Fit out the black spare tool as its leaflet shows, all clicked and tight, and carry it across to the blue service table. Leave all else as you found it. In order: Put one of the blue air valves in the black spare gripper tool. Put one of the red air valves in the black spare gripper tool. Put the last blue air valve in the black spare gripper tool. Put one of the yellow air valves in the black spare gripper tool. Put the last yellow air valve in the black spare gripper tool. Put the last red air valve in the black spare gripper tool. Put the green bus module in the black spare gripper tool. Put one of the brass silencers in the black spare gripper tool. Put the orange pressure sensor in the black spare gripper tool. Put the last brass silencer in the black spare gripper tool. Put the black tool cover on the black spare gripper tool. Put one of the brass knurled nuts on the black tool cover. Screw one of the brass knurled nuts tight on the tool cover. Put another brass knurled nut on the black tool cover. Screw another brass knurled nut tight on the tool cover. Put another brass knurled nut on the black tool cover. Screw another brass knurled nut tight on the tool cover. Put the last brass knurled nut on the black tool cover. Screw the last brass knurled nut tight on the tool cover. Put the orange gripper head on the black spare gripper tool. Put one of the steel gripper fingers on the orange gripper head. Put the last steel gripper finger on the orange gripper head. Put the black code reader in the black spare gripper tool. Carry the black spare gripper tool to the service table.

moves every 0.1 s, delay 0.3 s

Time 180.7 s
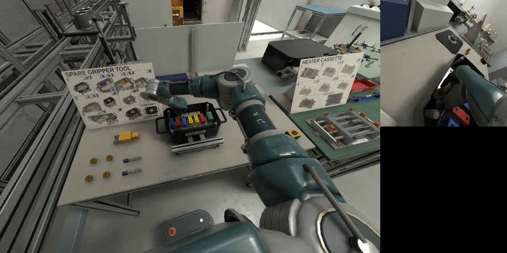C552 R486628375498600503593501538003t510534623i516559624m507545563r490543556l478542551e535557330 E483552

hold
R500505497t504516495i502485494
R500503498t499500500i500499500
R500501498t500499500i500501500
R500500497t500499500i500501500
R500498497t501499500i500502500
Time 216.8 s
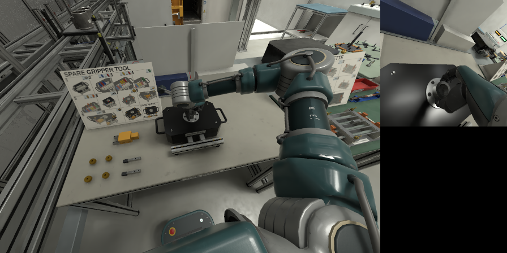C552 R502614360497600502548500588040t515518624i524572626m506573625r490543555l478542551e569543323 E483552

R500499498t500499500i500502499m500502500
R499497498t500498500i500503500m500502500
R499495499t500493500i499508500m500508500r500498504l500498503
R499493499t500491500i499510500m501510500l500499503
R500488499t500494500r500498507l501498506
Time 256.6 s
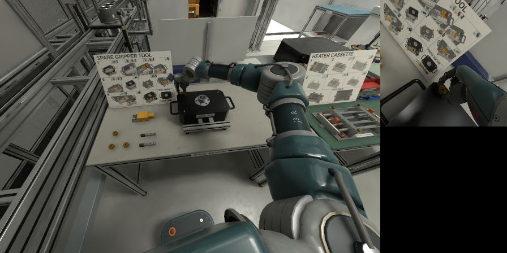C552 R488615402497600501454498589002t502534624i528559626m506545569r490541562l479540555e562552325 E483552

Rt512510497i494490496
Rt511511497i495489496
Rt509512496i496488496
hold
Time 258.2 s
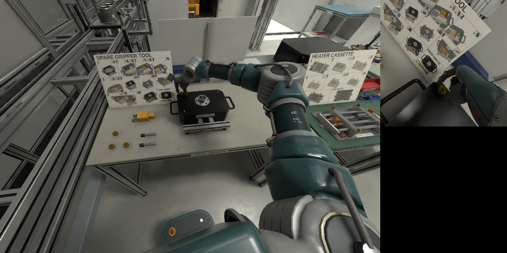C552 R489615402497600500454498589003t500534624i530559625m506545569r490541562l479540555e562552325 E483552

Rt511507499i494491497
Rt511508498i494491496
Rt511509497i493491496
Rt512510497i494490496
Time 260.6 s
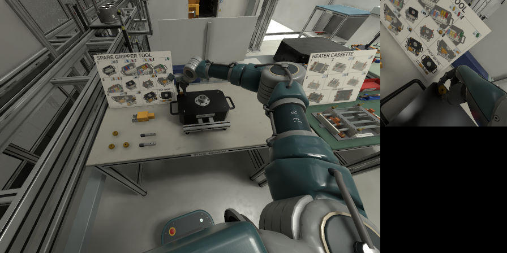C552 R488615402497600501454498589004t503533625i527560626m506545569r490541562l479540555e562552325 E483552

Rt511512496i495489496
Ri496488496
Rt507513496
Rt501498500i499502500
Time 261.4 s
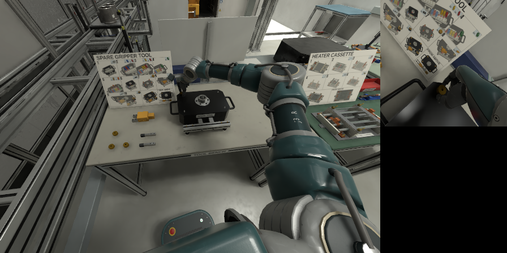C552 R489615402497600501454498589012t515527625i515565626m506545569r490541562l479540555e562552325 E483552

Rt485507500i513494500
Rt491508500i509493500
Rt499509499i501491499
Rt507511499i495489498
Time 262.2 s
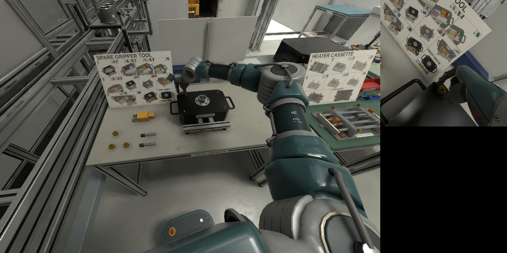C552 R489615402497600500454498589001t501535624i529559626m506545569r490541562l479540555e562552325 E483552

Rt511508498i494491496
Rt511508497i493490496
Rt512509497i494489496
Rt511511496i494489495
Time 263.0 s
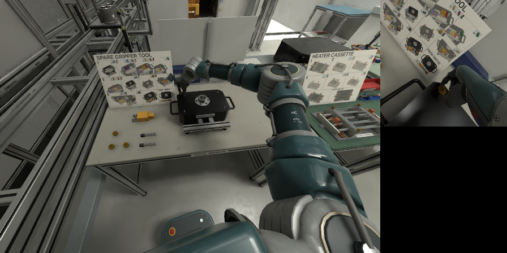C552 R489615402497600501454498589010t512529625i518564626m506545569r490541562l479540555e562552325 E483552

Rt500495500
Rt495497500i504502500
Rt489501500i510499500
Rt486506500i514495500
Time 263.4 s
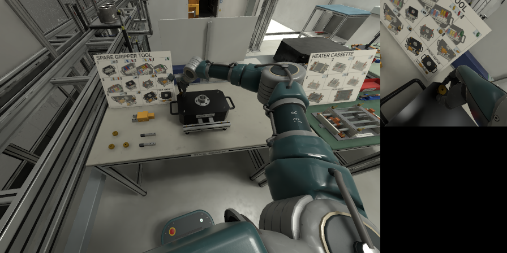C552 R489615402497600501454498589014t515526625i515567626m506545569r490541562l479540555e562552325 E483552

Rt488508499i512493499
Rt496509499i505492499
Rt504510499i497490498
Rt509512499i493488497
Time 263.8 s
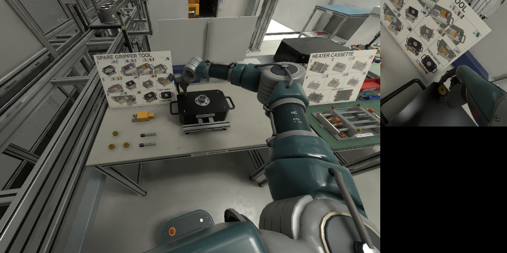C552 R489615402497600501454498589012t502528625i528565626m506545569r490541562l479540555e562552325 E483552

Rt511507500
hold
Rt511507499i495491497
R499500498t511508498i494491496
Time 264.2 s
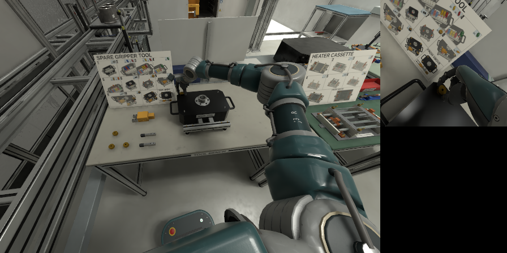C552 R489615402497600501454498589001t501535624i529559625m506545569r490541562l479540555e562552325 E483552

Rt511508498i493491496
Rt511509497i493490496
Rt511510497i493489496
Rt511511496
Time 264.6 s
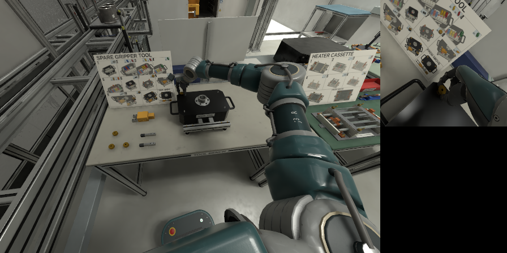C552 R489615402497600501454498589005t505532625i526561626m506545569r490541562l479540555e562552325 E483552

Ri497488496
Rt503500500i497500500
Rt501497500i498503500
Rt501495500i500504500
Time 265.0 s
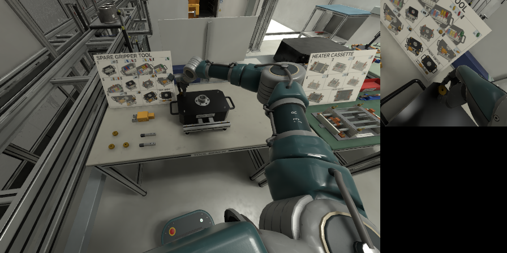C552 R489615402497600501454498589010t512529625i517564626m506545569r490541562l479540555e562552325 E483552

Rt499497499i503503499
Rt492499500i508501500
Rt486504500i512497500
Rt486507500i513493500
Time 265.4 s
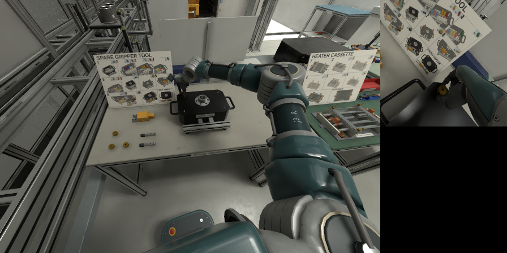C552 R488615402497600501454498589016t514525624i515567626m506545569r490541562l479540555e562552325 E483552

Rt492508500i508492500
Rt501510500i500491499
Rt508512499i494488497
Rt510512498i493488496
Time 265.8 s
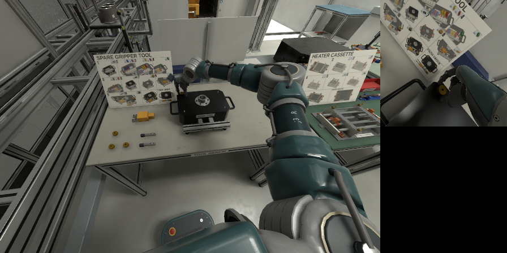C552 R489615402497600500454498589010t500529624i530563626m506545569r490541562l479540555e562552325 E483552

Rt511507499i494491497
hold
Rt511507499i494491497
Rt511508498i494491496
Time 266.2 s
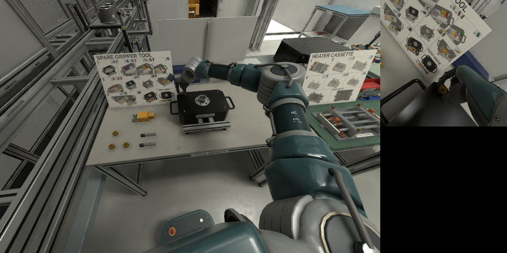C552 R488615402497600500454498589001t501535624i529558626m506545569r490541562l479540555e562552325 E483552

Rt512509497i494490495
Rt512510497i494490496
Rt511511496i495489496
Ri496488496
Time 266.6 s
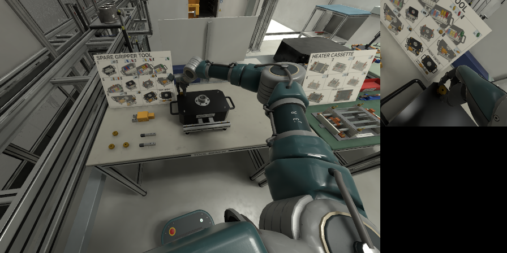C552 R488615402497600501454498589007t506531625i524562626m506545569r490541562l479540555e562552325 E483552

Rt508513496
Rt502498500i498502500
Rt501496500i499505500
Rt499496500i500504500
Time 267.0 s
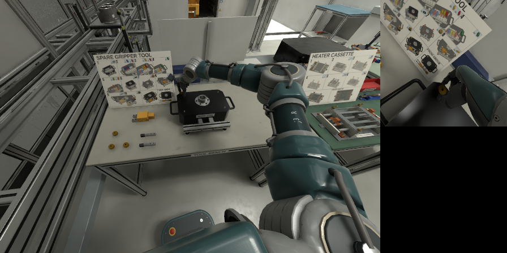C552 R489615402497600501454498589010t514529624i517564626m506545569r490541562l479540555e562552325 E483552

Rt494498500i505502500
Rt488502500i511498500
Rt485506500i513494500
Rt489508500i510492500
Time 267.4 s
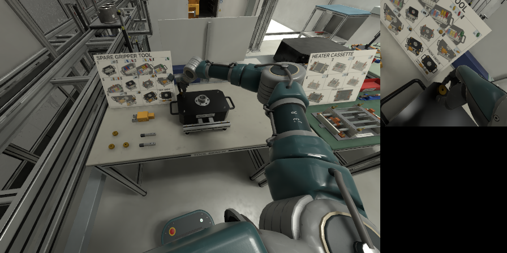C552 R488615402497600501454498589016t514525624i516568626m506545569r490541562l479540555e562552325 E483552

Rt497509500i503492499
Rt506511499i497489498
Rt510512498i493488496
Rt511507499i494490497
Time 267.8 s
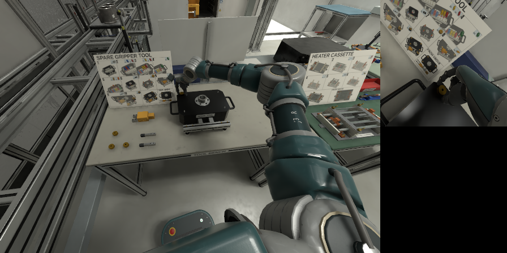C552 R488615402497600500454498589007t498531625i531562626m506545569r490541562l479540555e562552325 E483552

Ri494491497
Rt511507499
Rt511508498i494491496
Rt512508498i494491496
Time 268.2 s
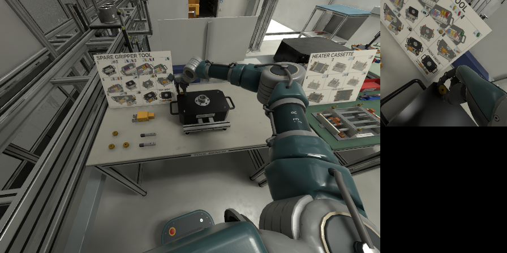C552 R488615402497600501454498589002t502534624i528559626m506545569r490541562l479540555e562552325 E483552

Rt512509497i493490495
Rt511511497i494489496
Rt510512496i495488496
Rt509513496
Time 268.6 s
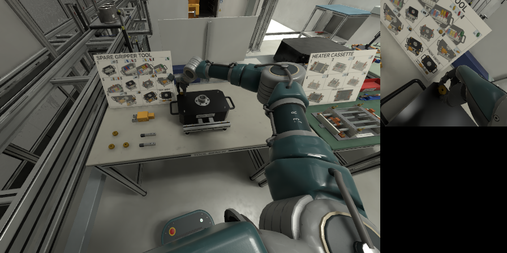C552 R489615402497600501454498589007t507531625i523562626m506545569r490541562l479540555e562552325 E483552

Rt503499499i497500499
Rt501496500i499503500
Rt500495500i500504500
Rt497497500i504503500
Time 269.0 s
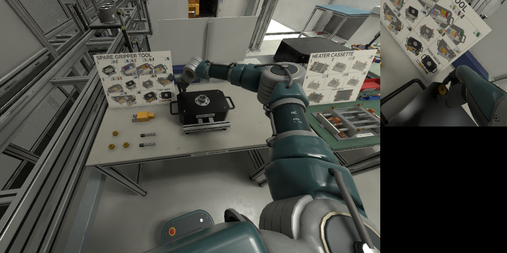C552 R489615402497600501454498589011t515529625i516564626m506545569r490541562l479540555e562552325 E483552

Rt491500500i509500500
Rt486505500i513496500
Rt486508500i512493500
Rt493509499i506492499
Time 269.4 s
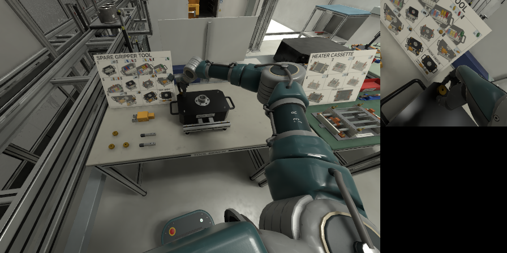C552 R488615402497600501454498589017t513524624i518568626m506545569r490541562l479540555e562552325 E483552

Rt503510499i499490498
Rt509512499i494488497
Rt510511499i493488497
Rt511507500i494491498
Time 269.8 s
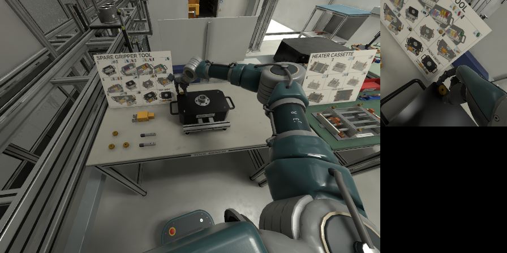C552 R488615402497600500454498589005t499533624i531560625m506545569r490541562l479540555e562552325 E483552

Rt511506499i494491497
Rt511507498i494491496
Rt511508497i494491495
Rt511509497i494490495
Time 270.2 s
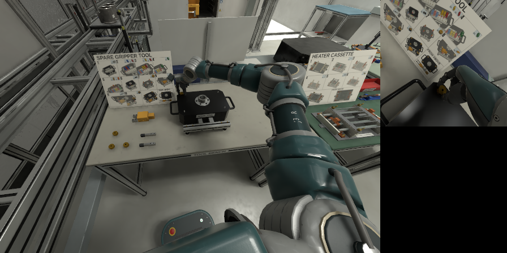C552 R488615402497600501454498589003t502534625i528559626m506545569r490541562l479540555e562552325 E483552

Rt511510497i494490496
Rt511511496i495489496
Rt510512496i497488496
hold
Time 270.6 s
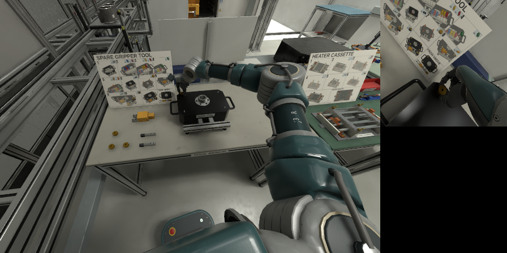C552 R489615402497600501454498589008t508530624i522563626m506545569r490541562l479540555e562552325 E483552

Rt501498500i498502500
Rt500495500i499505500
R499499498t498496500i501504500
Rt493498500i507501500
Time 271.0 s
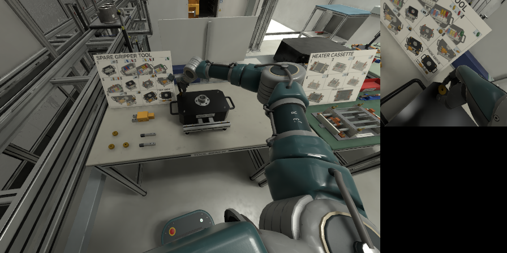C552 R489615402497600501454498589011t515529624i516564625m506545569r490541562l479540555e562552325 E483552

Rt487503500i512497500
Rt486507500i514494500
Rt491508500i509493500
Rt499509500i502491499
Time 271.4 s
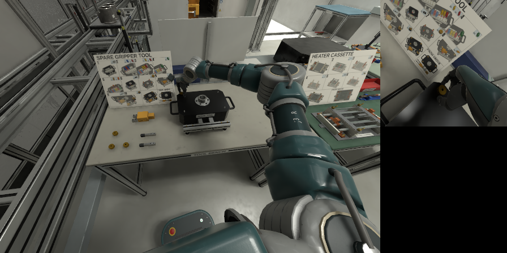C552 R489615402497600501454498589017t510525624i520568626m506545569r490541562l479540555e562552325 E483552

Rt507511499i495489497
Rt510512498i493487496
Rt511507499i494491497
Ri494491497
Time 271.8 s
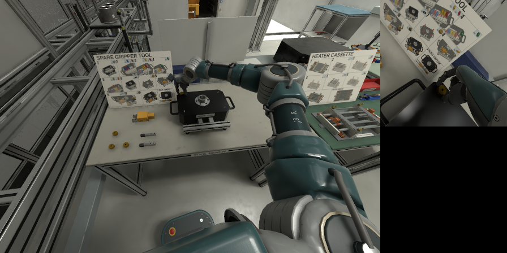C552 R489615402497600500454498589003t500534624i530559625m506545569r490541562l479540555e562552325 E483552

Rt511507499i494491497
Rt511508498i494491496
Rt511509497i493491496
Rt511510497
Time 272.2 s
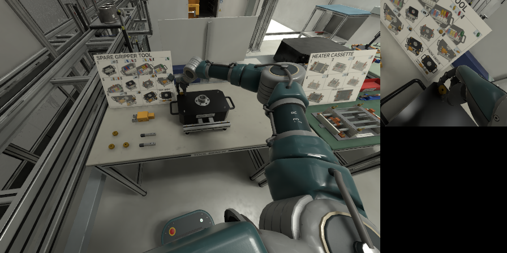C552 R489615402497600501454498589004t503533624i527559626m506545569r490541562l479540555e562552325 E483552

Rt511511497i495489496
Rt510512496i496488496
hold
Rt502499500i497501500
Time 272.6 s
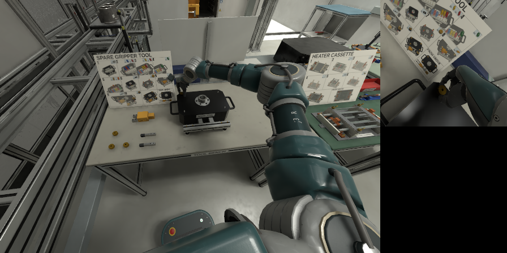C552 R489615402497600501454498589009t509530625i521563626m506545569r490541562l479540555e562552325 E483552

Rt500496500i499504500
Rt500496500i500504500
Rt495497500i504502500
Rt490501500i510499500
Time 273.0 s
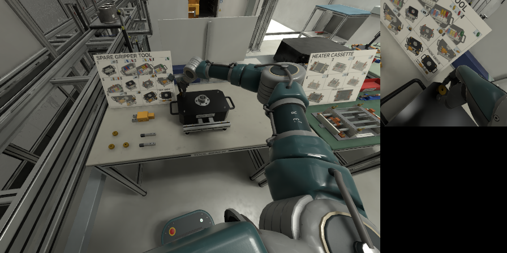C552 R489615402497600501454498589012t515528625i515565626m506545569r490541562l479540555e562552325 E483552

Rt486505500i514495500
Rt488508500i512493500
Rt495509499i505492499
Rt504511499i497490498
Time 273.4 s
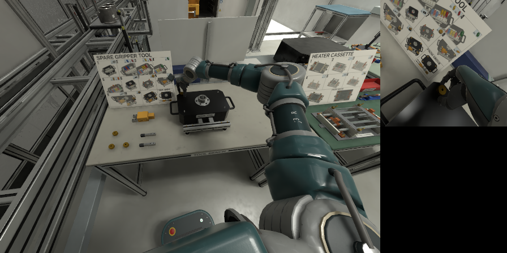C552 R489615402497600501454498589016t507525625i523567626m506545569r490541562l479540555e562552325 E483552

Rt510512498i493488496
Rt511507500i493490497
Ri494491497
Rt510507499
